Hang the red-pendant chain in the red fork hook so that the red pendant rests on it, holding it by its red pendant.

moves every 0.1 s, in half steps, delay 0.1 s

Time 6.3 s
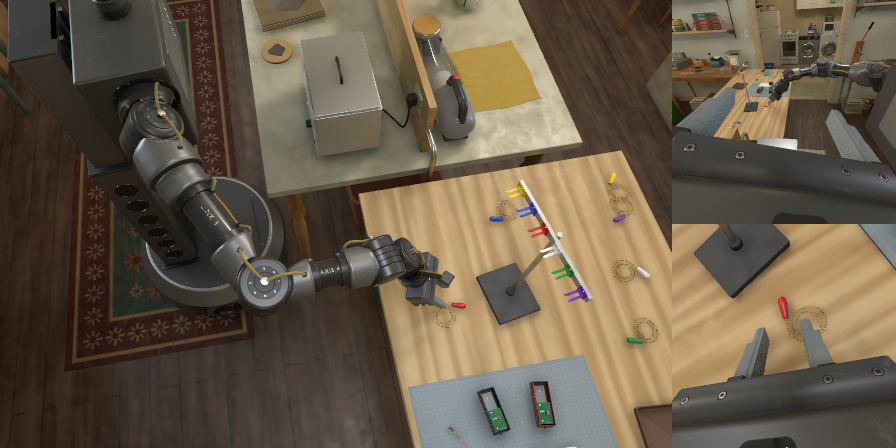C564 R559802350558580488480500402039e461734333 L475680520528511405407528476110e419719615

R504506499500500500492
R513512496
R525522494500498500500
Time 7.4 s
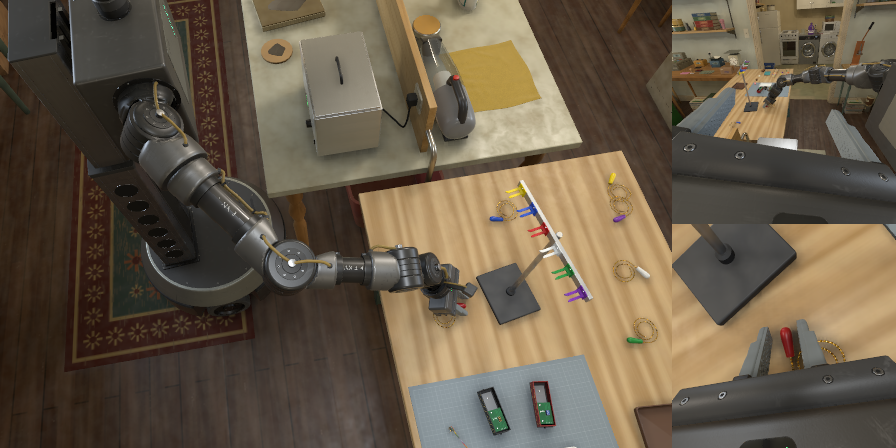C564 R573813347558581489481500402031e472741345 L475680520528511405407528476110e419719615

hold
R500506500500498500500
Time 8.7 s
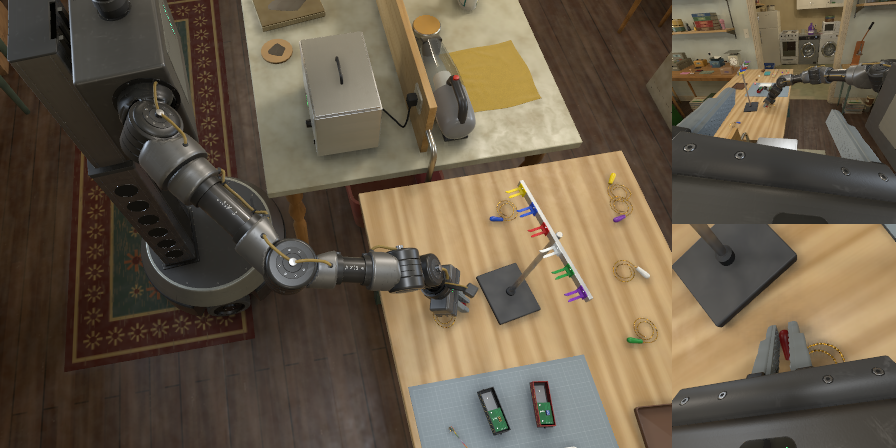C564 R574814347558581489482500402012e472741345 L475680520528511405407528476110e419719615

R503446503495496504500
R500424506494492506500
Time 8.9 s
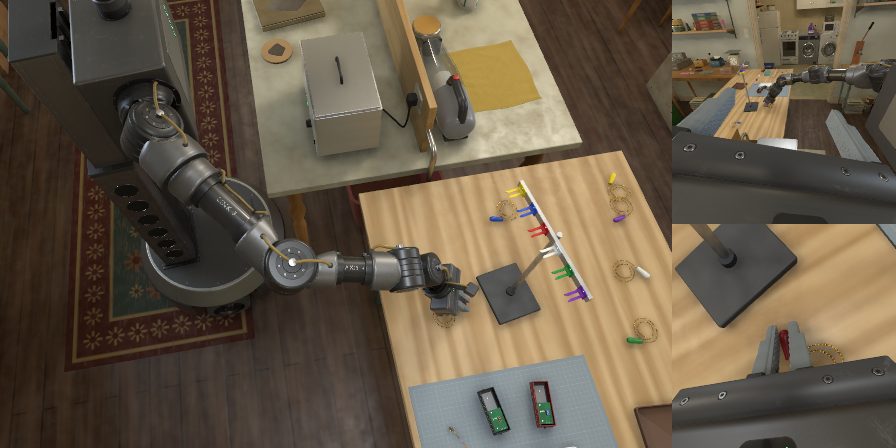C564 R574811347558581489483499402012e472740345 L475680520528511405407528476110e419719615

R499402509494490506500
R497390509493490504500
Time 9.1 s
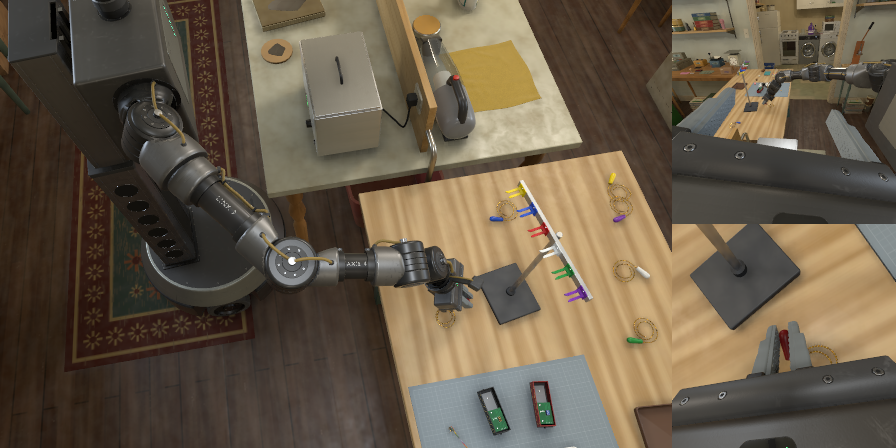C564 R574801348557582489486496401012e473733344 L475680520528511405407528476110e419719615

R496384508494490502500
R494384508497488499500
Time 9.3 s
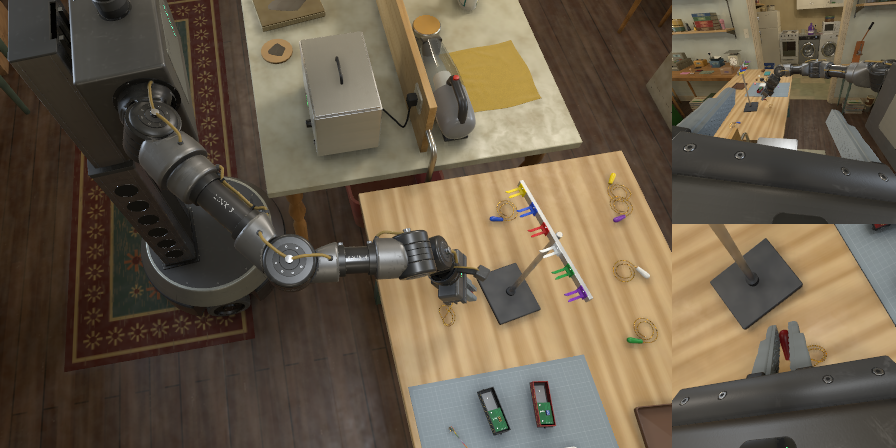C564 R574793349556582489489494401012e474730343 L475680520528511405407528476110e419719615

R495384510500486494500
R495382512501486489500
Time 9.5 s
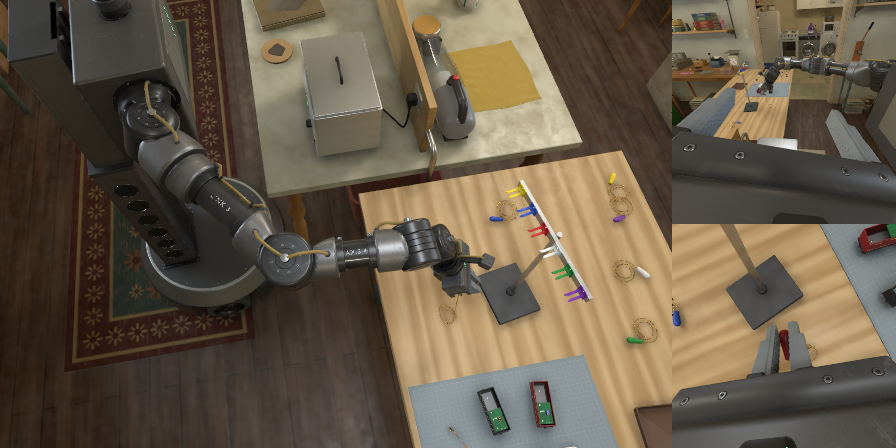C564 R574778350557581491494493400012e473723341 L475680520528511405407528476110e419719615

R495382510504486486500
R495384512505488482500
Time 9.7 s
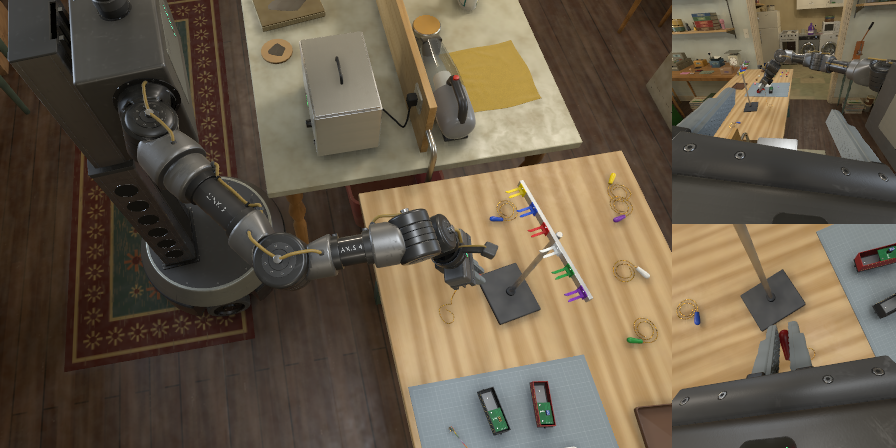C564 R574765351561579494499493400012e471719339 L475680520528511405407528476110e419719615

R497384511505488477500
R497386511506488473500
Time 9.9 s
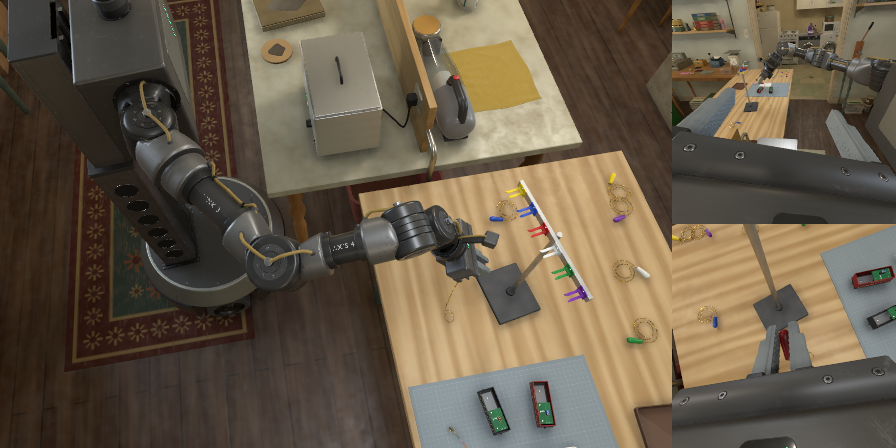C564 R574756352565576497502495400012e470717337 L475680520528511405407528476110e419719615

R497394509506490473500
R499406511506490473500
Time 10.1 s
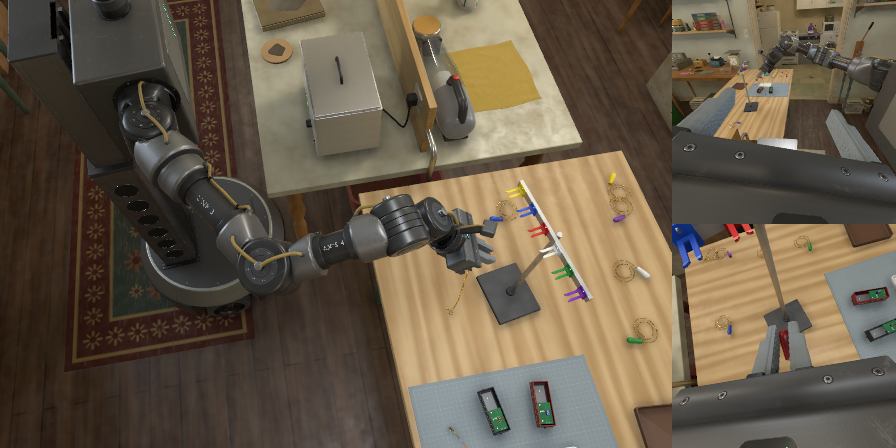C564 R574744353572569502506496400012e467715335 L475680520528511405407528476110e419719615

R499422509507492475500
R498436507505494477500
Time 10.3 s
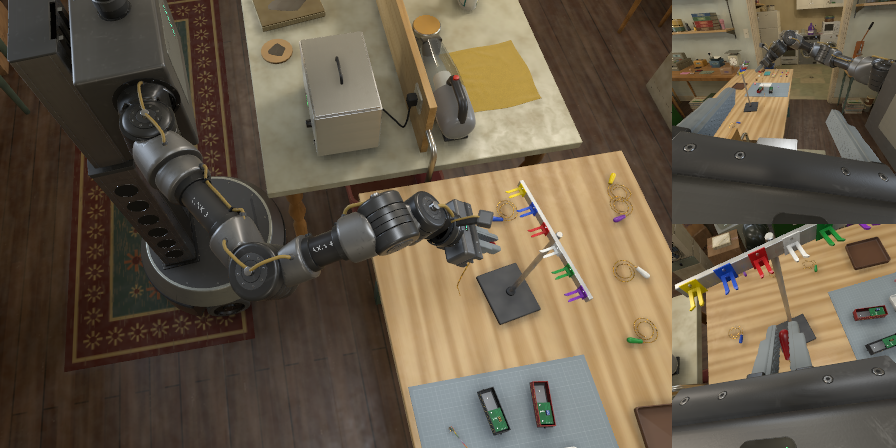C564 R574734354578562506509498400012e464714333 L475680520528511405407528476110e419719615

R497448505505494482500
R497462503502496487500
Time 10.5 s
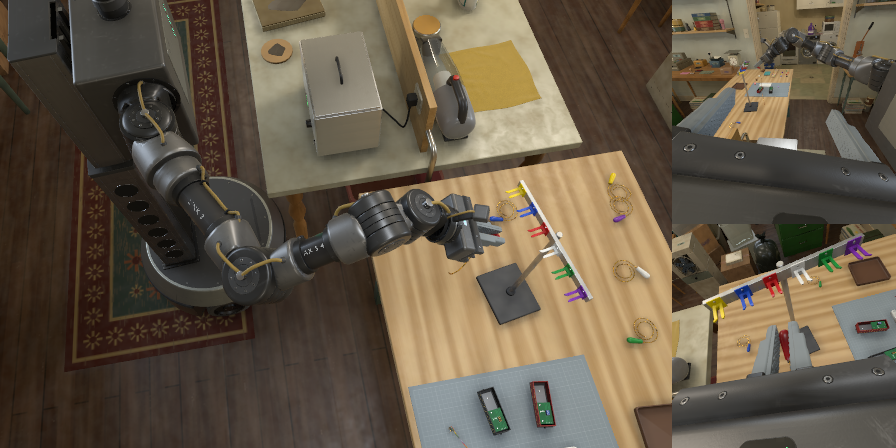C564 R574725355584554509512499401012e461713330 L475680520528511405407528476110e419719615

R497474503501498491500
R499484503502498493500
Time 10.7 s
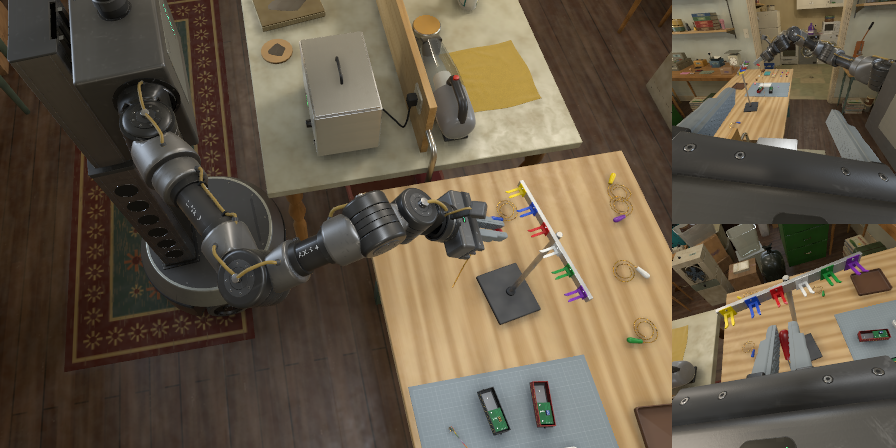C564 R573721356586550511513499401012e460713330 L475680520528511405407528476110e419719615

R498492501
hold
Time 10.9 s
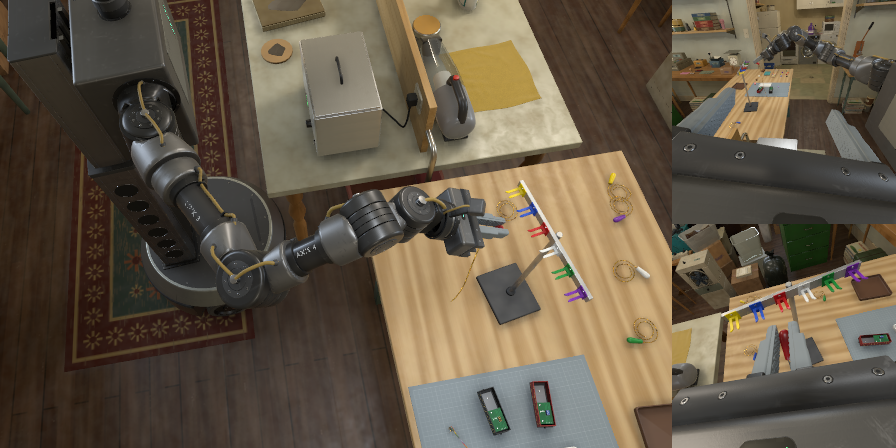C564 R574720356587549511513499401012e460713329 L475680520528511405407528476110e419719615

hold
hold
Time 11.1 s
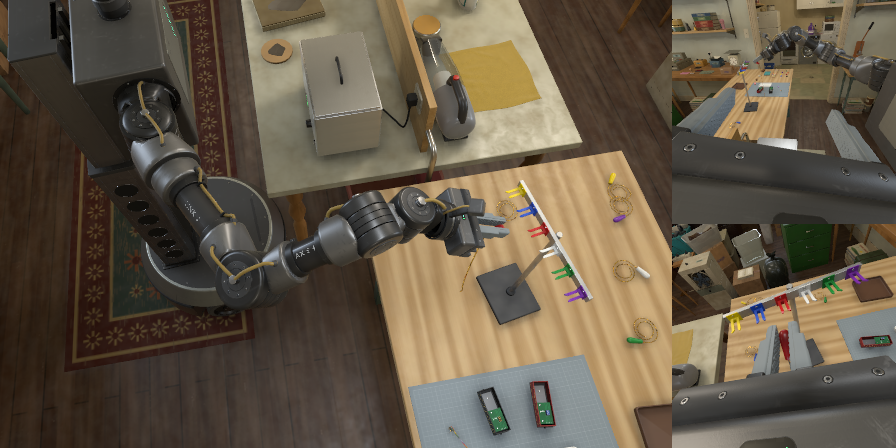C564 R574720356587548512514500401012e460713329 L475680520528511405407528476110e419719615

hold
hold
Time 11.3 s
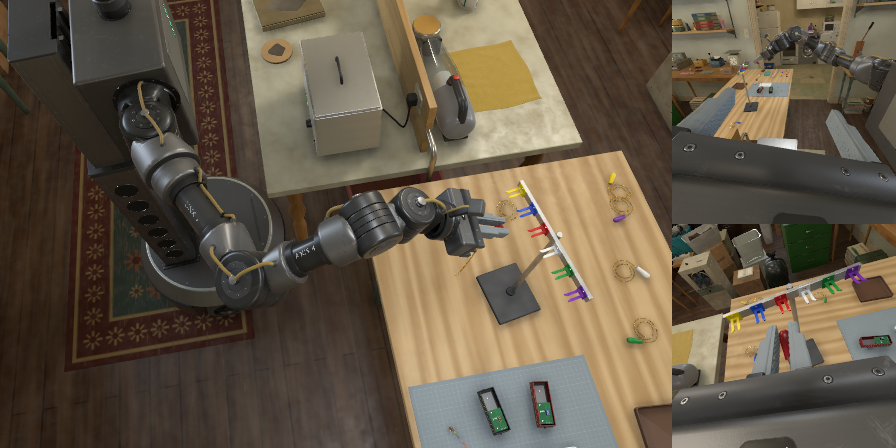C564 R574720356587548512514500401012e460713329 L475680520528511405407528476110e419719615

hold
hold
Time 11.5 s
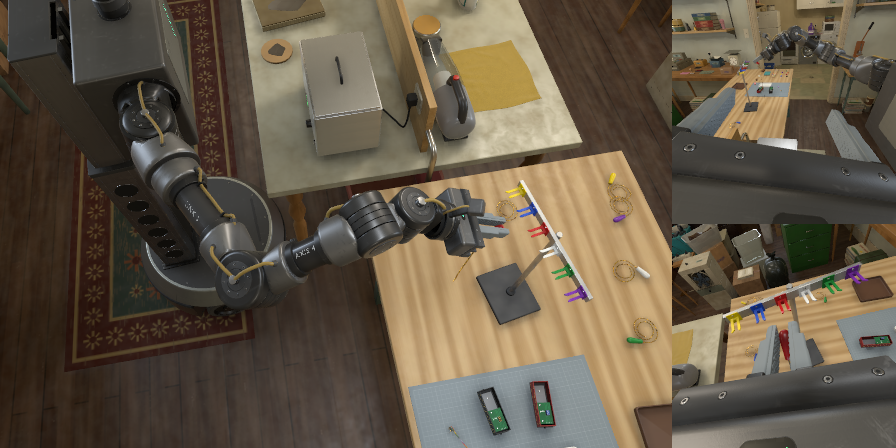C564 R574720356587548512514500401012e460713329 L475680520528511405407528476110e419719615

hold
hold
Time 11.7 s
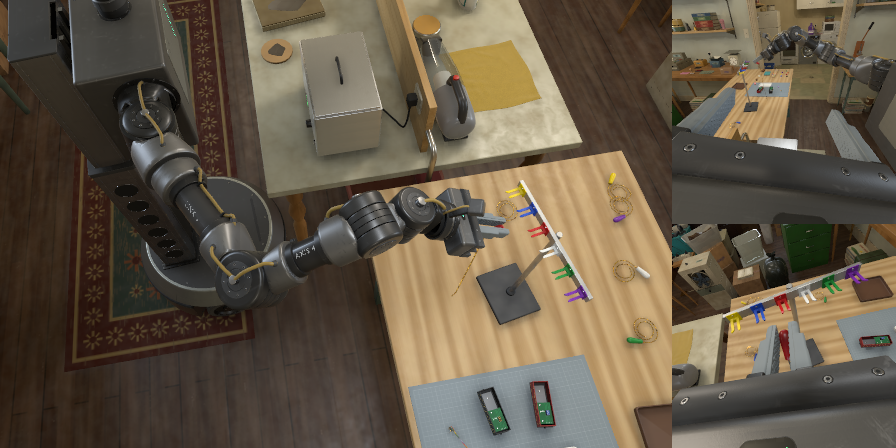C564 R574720356587549512514500401012e460713329 L475680520528511405407528476110e419719615

hold
hold
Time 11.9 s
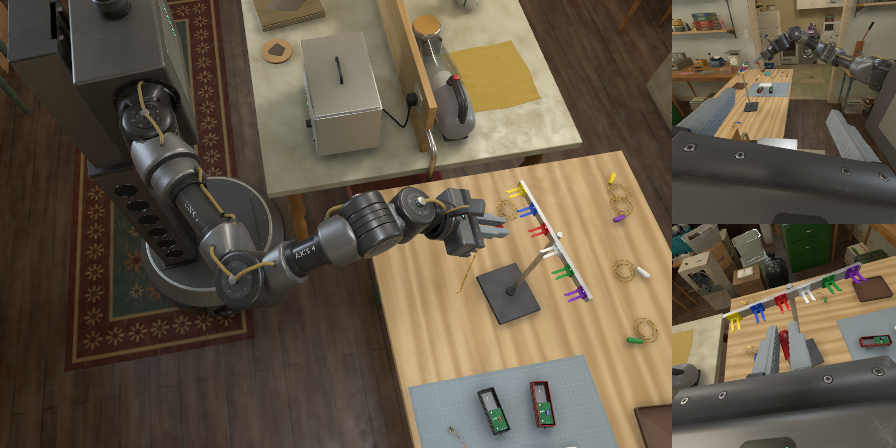C564 R574720356587549512514500401012e460713329 L475680520528511405407528476110e419719615

hold
hold
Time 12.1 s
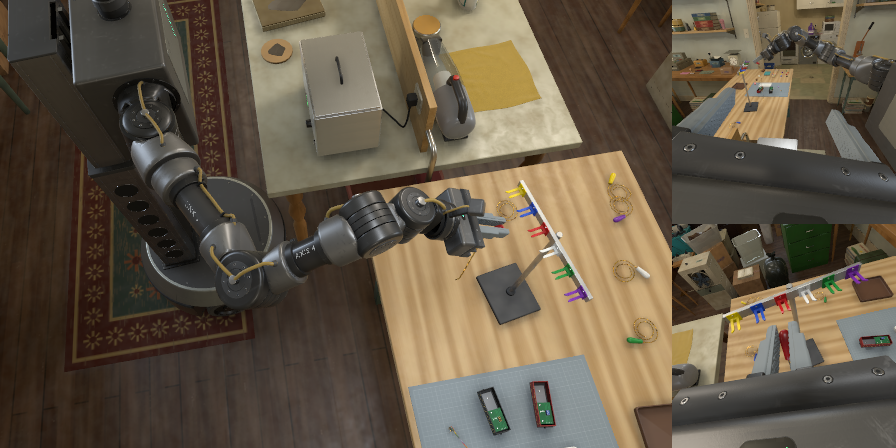C564 R574720356587549512514500401012e460713329 L475680520528511405407528476110e419719615

hold
R504500499501500491500
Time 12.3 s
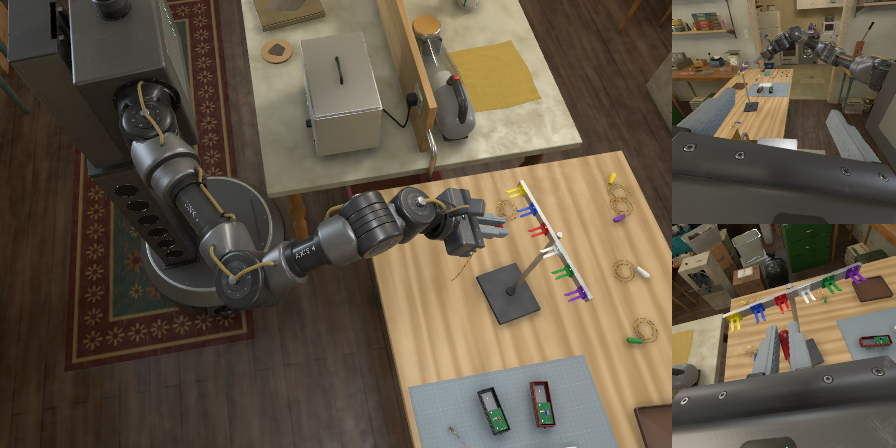C564 R574720356587549512514500401012e460713329 L475680520528511405407528476110e419719615

R512500498502500480500
R527498498504498465500
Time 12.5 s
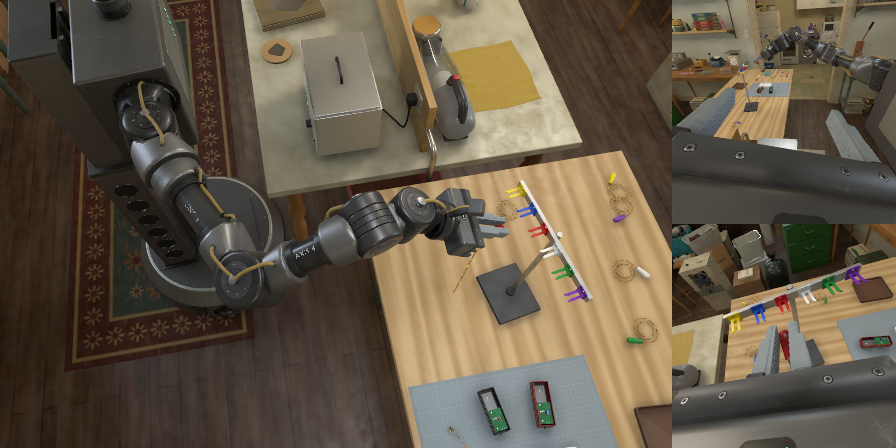C564 R575720356588545512514500401012e458715328 L475680520528511405407528476110e419719615

R537496499506498452500e474530483
R544498501508498441500
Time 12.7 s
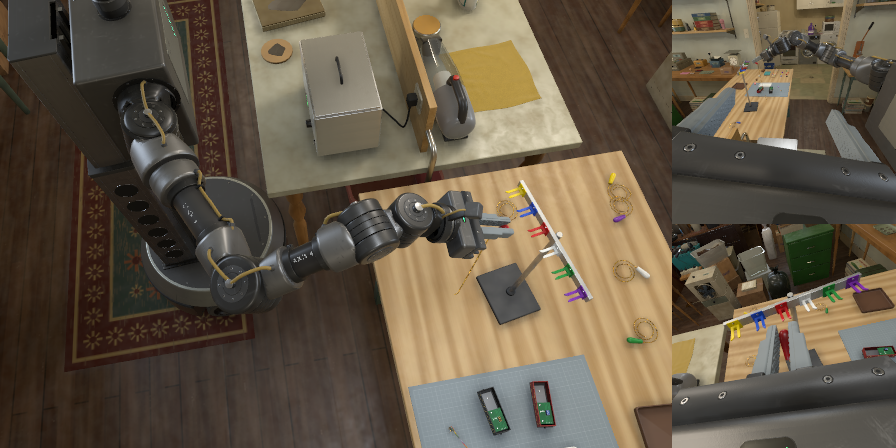C564 R578720356593533513514499401012e455717326 L475680520528511405407528476110e419719615

R545498503510496438500
R542502506508496439500
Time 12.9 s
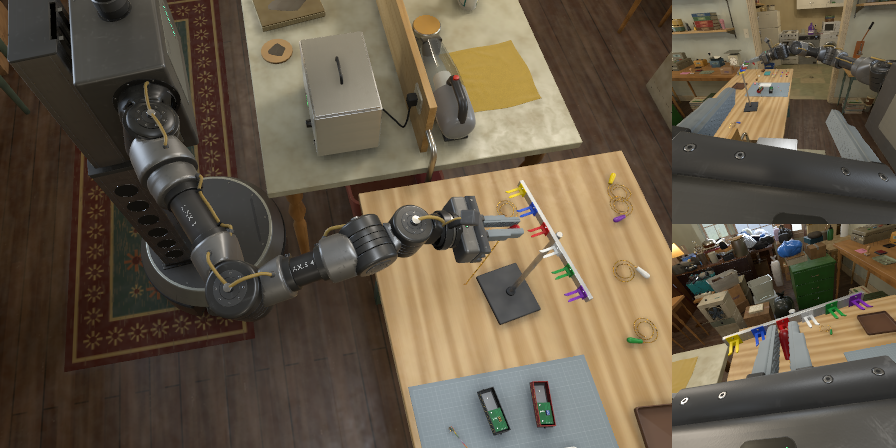C564 R583719356598513515515499401012e455722326 L475680520528511405407528476110e419719615

R538500507507498443500
R528504510507500450500
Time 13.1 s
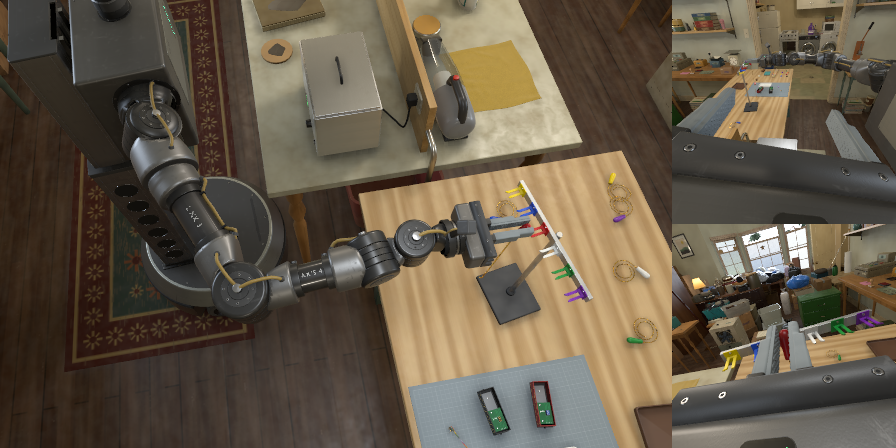C564 R588719357598493517516499401012e458728329 L475680520528511405407528476110e419719615

R522504510505500456500
R518508509503500470500
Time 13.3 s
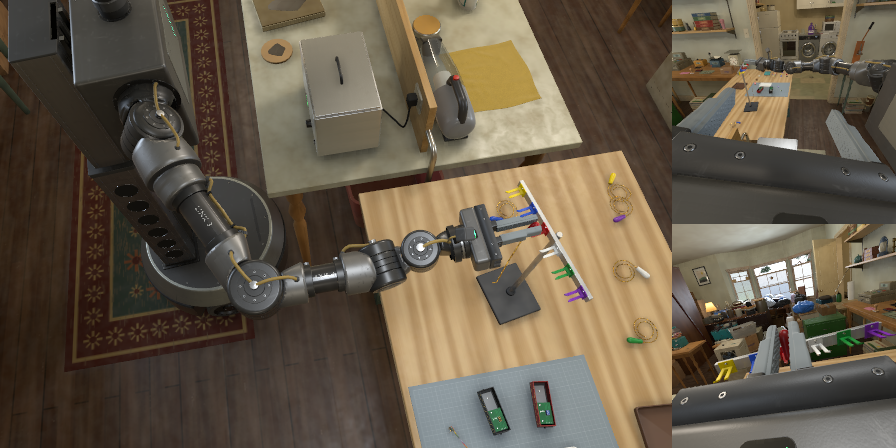C564 R590719357596480517517499401012e460731331 L475680520528511405407528476110e419719615

R515510508503500482500
R510508505
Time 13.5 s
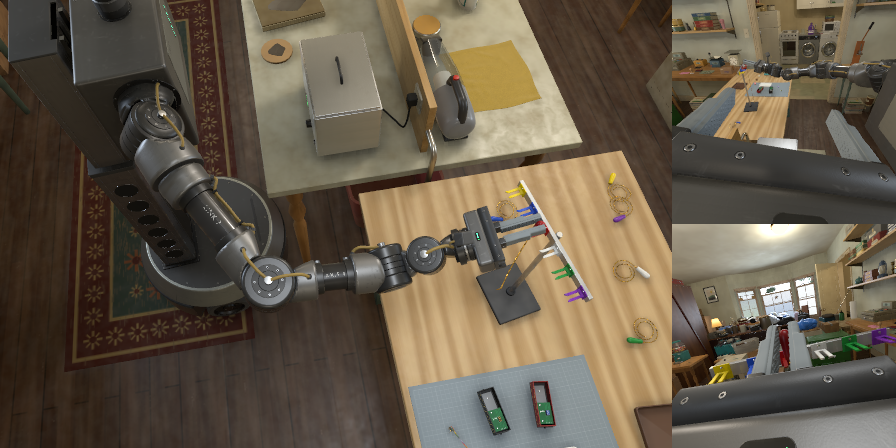C564 R592720358593468516517498401012e464737336 L475680520528511405407528476110e419719615

R503506503
hold
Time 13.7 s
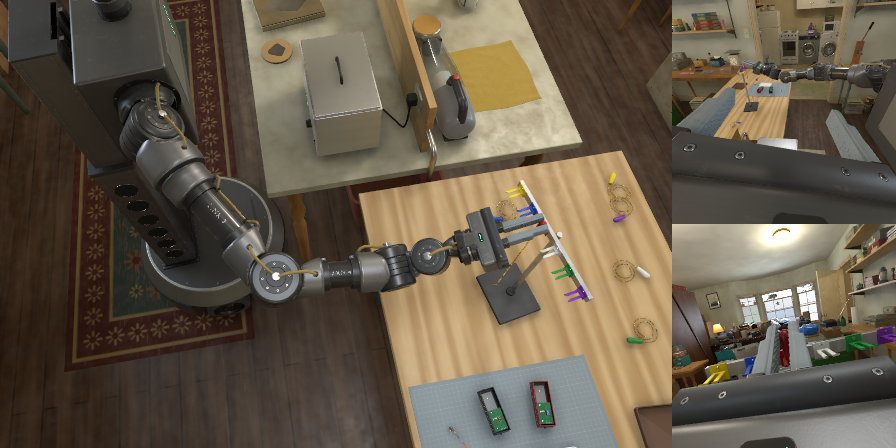C564 R594721359592465516516498401012e466739339 L475680520528511405407528476110e419719615

R498502501
hold
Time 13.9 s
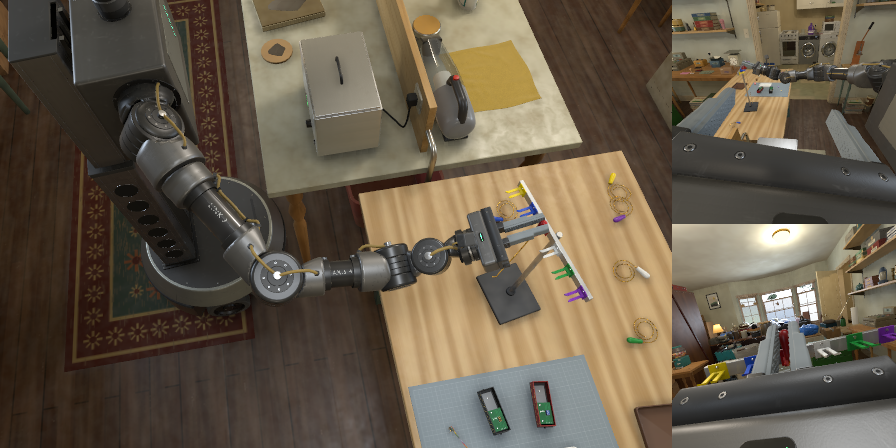C564 R594721359592465516516498401012e466739339 L475680520528511405407528476110e419719615

hold
hold
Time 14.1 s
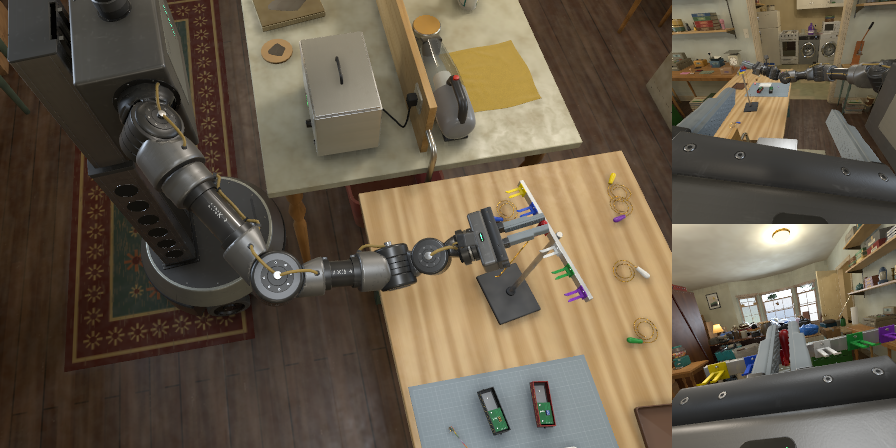C564 R594722359592465516516498401012e466739339 L475680520528511405407528476110e419719615

R496500499
hold
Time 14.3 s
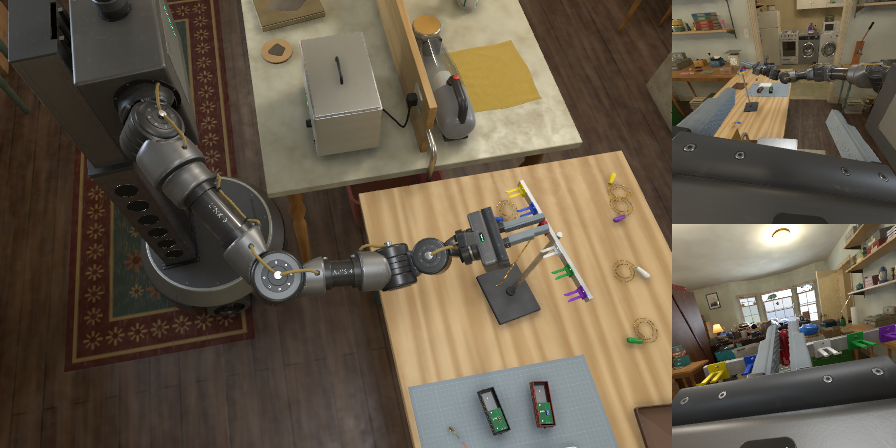C564 R594722359592465516516498401012e466739339 L475680520528511405407528476110e419719615

hold
hold
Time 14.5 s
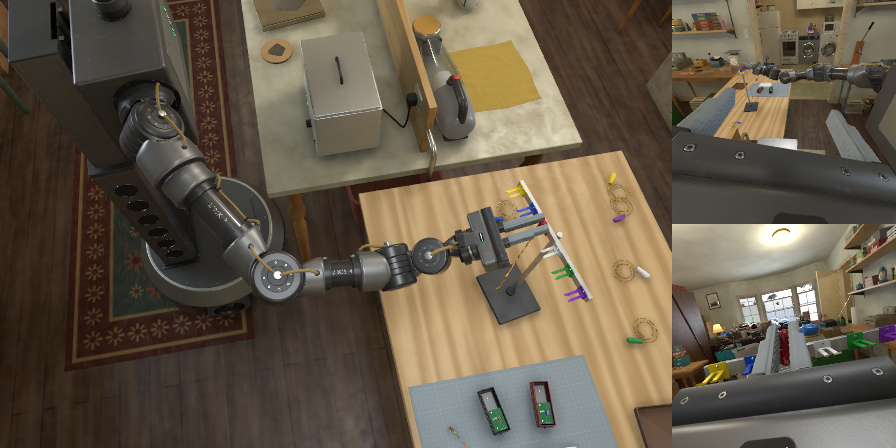C564 R594722359592465516516498401012e466739339 L475680520528511405407528476110e419719615

hold
hold
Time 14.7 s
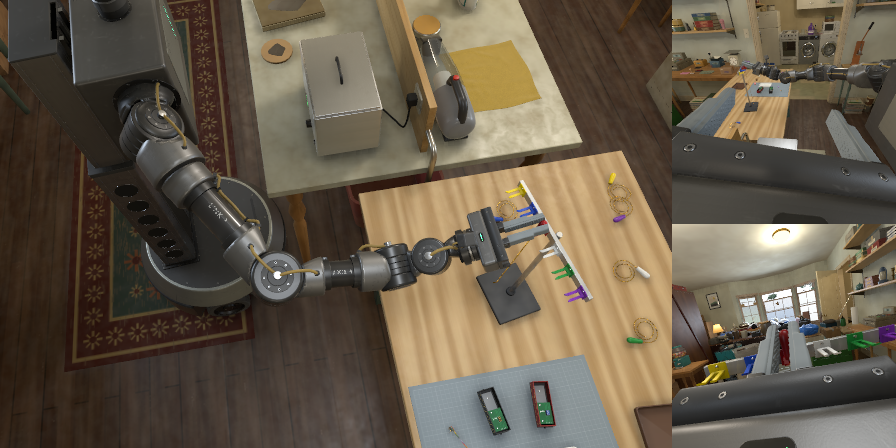C564 R594722359592465516516498401012e466739339 L475680520528511405407528476110e419719615

hold
hold
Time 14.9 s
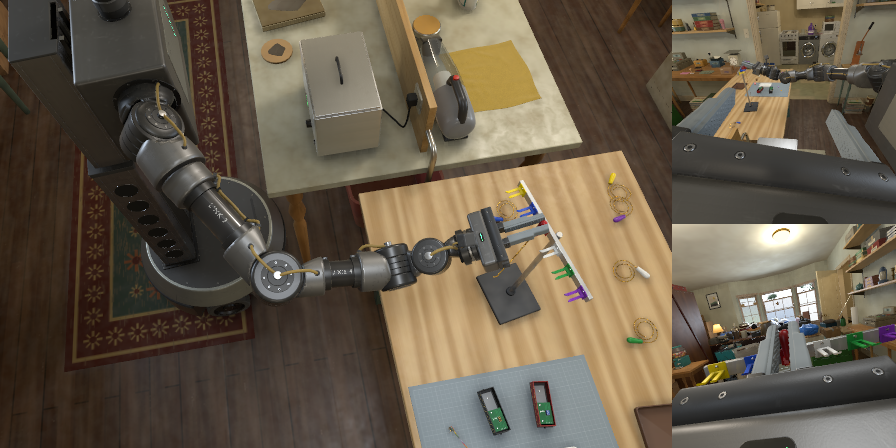C564 R594722359592465516516498401012e466739339 L475680520528511405407528476110e419719615

R497500499
R497502499500500500512
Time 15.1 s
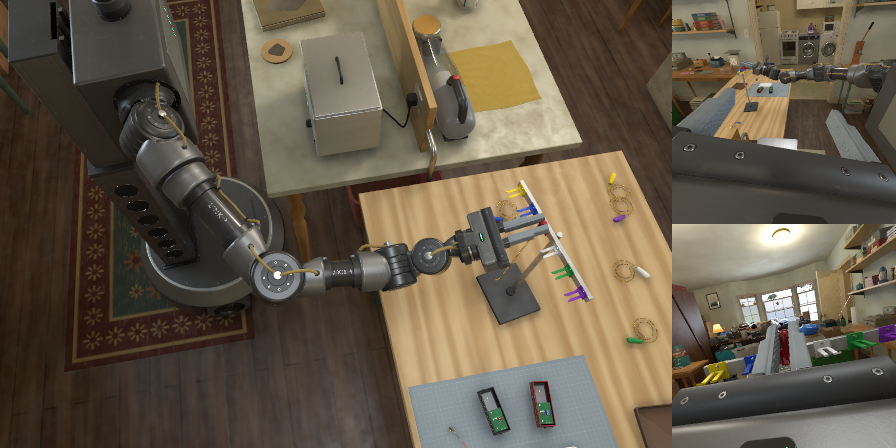C564 R594722359592465516516498401012e466739339 L475680520528511405407528476110e419719615

hold
hold
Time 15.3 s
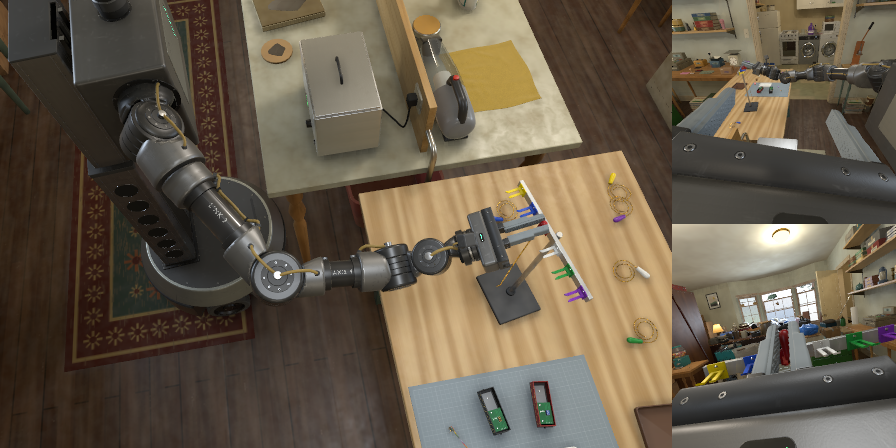C564 R594722359592465516516498401012e466739339 L475680520528511405407528476110e419719615

hold
R496500499
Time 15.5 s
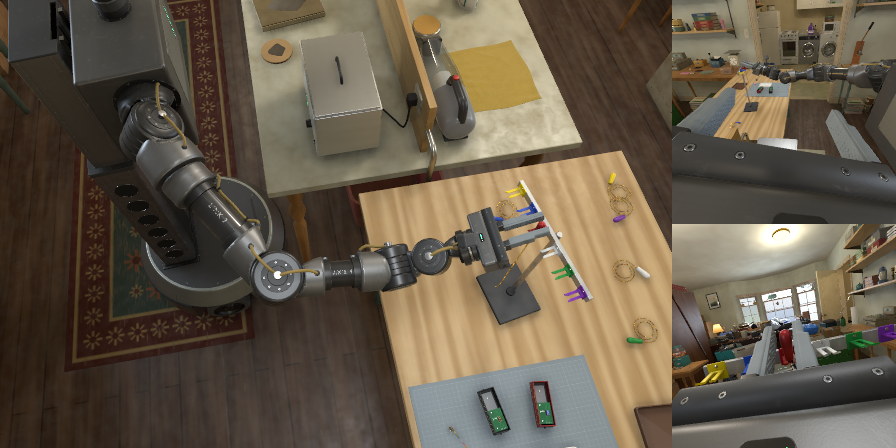C564 R594722359592465516516498401024e466739339 L475680520528511405407528476110e419719615

R487498498
R473496496
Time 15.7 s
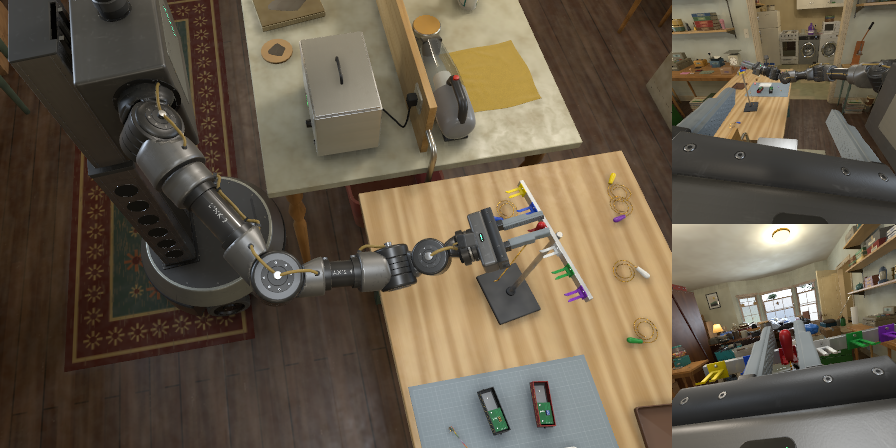C564 R594722359592465516516498401024e466739338 L475680520528511405407528476110e419719615

R451494490
R431492488499500498540
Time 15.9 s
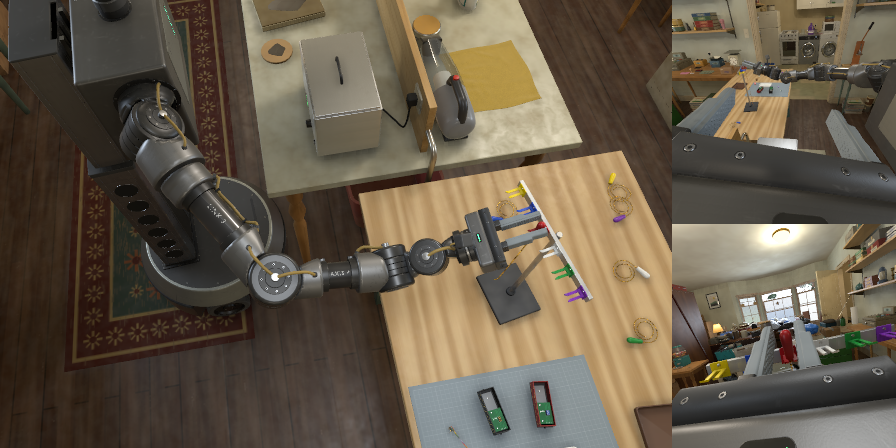C564 R592722359593466516516498401024e464739337 L475680520528511405407528476110e419719615

R417492484499500498540
R414494485499500498540
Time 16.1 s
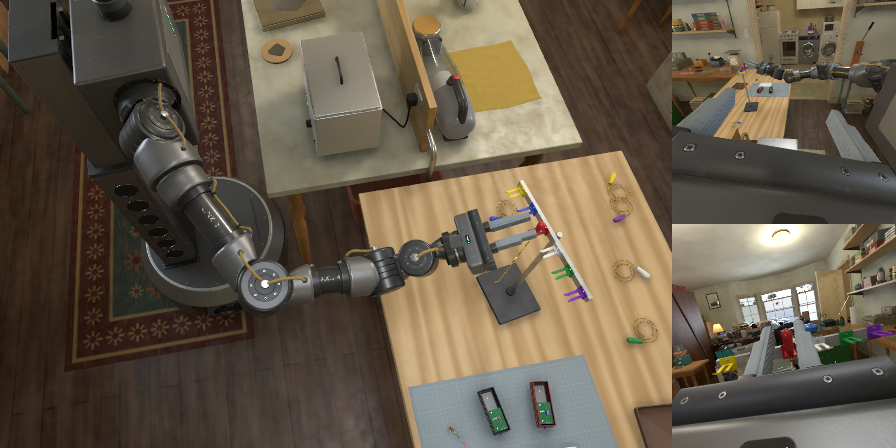C564 R586721357592465516516498401024e459737332 L475680520528511405407528476110e419719615

R431496488500500500540
R454498494500500500540
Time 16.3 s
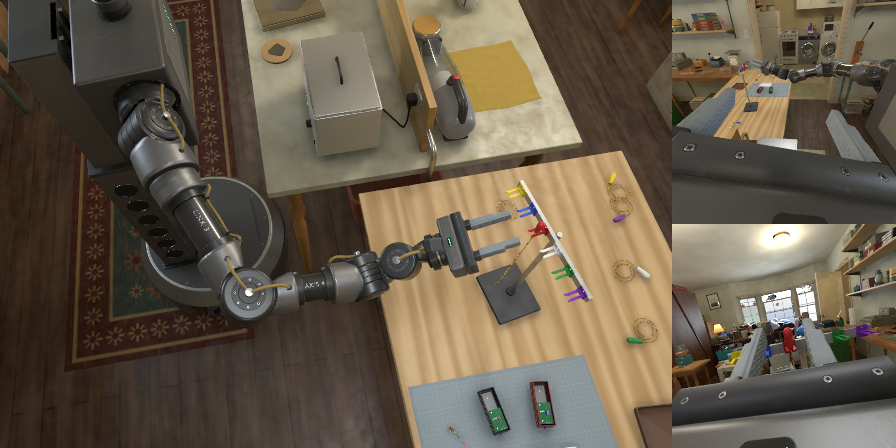C564 R575720355592465516516498401058e450732325 L475680520528511405407528476110e419719615

R478498497500500500540
R493500498499500498530
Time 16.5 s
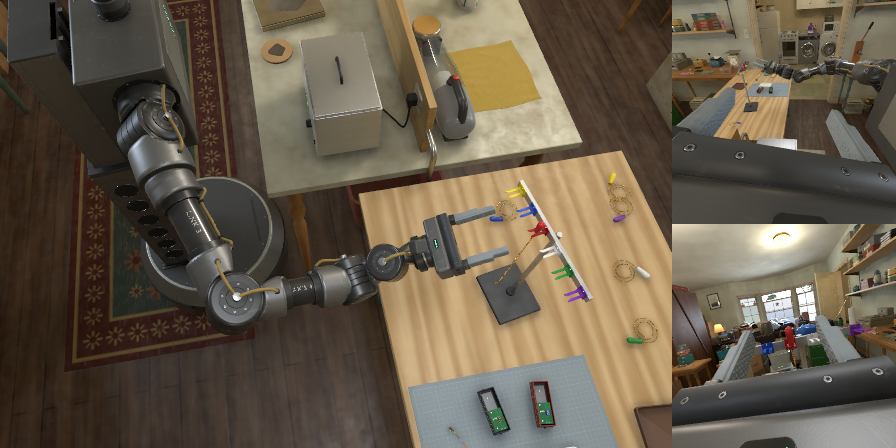C564 R572720355592465516516498401080e448731324 L474680520528511405407528476110e419719615

hold
R498502501
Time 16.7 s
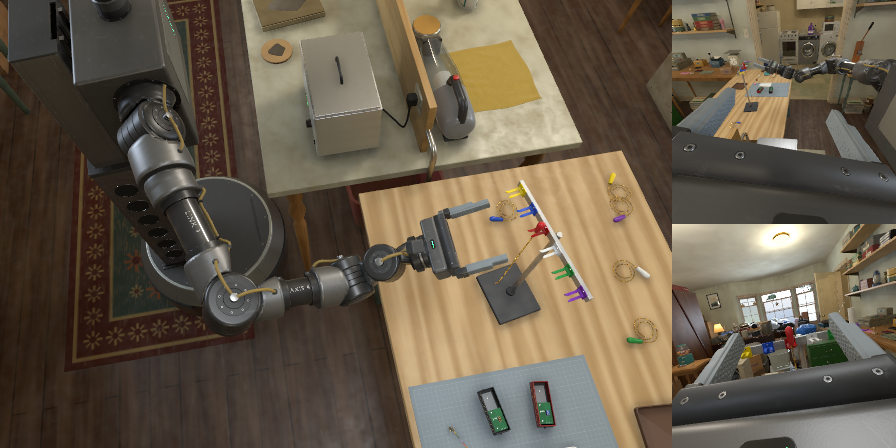C564 R571720355592465516516498401109e448731323 L475680520528511405407528476110e419719615

hold
hold
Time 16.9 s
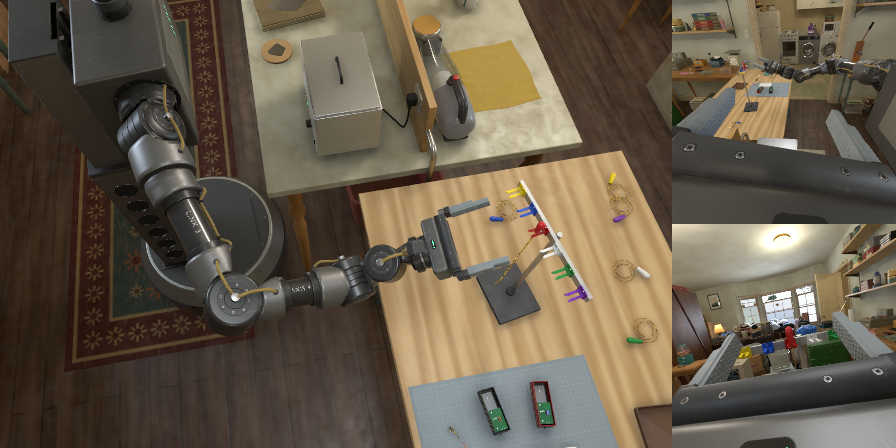C564 R571720355592465516516498401110e448731324 L475680520528511405407528476110e419719615

hold
hold
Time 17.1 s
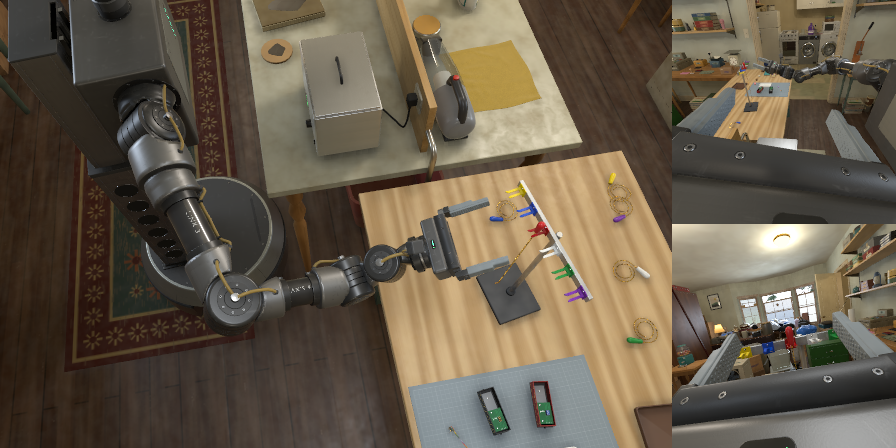C564 R571720355592465516516498401110e448731324 L475680520528511405407528476110e419719615

hold
hold
